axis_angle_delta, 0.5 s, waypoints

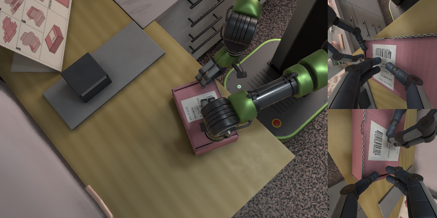R 471 -72 971, 69 -9 -71, 71 -9 70, 15, tips 0 -17 145, 12 16 146, -12 15 146. L 528 2 973, -32 -57 -76, 39 65 -65, 10, tips 0 16 147, 12 -11 147, -12 -11 146. Base. Camera 773 222 1996, -13 -29 -95, -76 65 -9

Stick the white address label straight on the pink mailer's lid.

right position: 0.0 -0.1 1.7; rotation: -0.45 0.89 0.05 0.4; gripper: 7.1; thumb: 0.0 -4.1 -0.2; index: 0.0 1.4 0.0; middle: 0.0 1.5 0.0
left position: -0.4 0.0 1.9; rotation: 0.20 0.98 -0.10 0.8; gripper: 6.3; thumb: 0.0 3.6 -0.1; index: 0.0 -1.9 0.0; middle: 0.0 -1.9 0.0
base: 0.0 0.0 0.0
